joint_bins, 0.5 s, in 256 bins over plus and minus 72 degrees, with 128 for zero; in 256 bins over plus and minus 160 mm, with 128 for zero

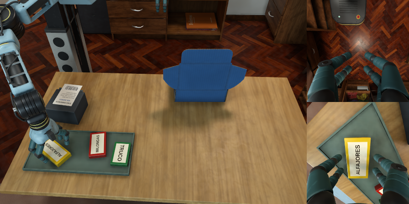R joints 105 132 -119 74 84 -70 -110, 58 -708 41, 0 0 -100, 57 82 0, 72, tips 18 -44 131, 19 44 131, -19 44 131, -19 -44 131. L joints 100 41 -114 119 88 -71 -13, 387 122 131, 0 0 -100, -1 100 0, 28, tips 19 23 131, 19 -22 131, -19 -22 131, -19 22 131. Torso joints 714. Base. Camera 456 -1193 802, -7 69 -73, 100 7 -2

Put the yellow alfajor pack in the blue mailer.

132 128 125 126 126 128 127 149 128 133 128 128 124 128 128 122 129 128 133 128 128 128 128 128 128 128 128 65 128 128 128 128 128 128 128 128 128 128 128 128 127 128 128 128
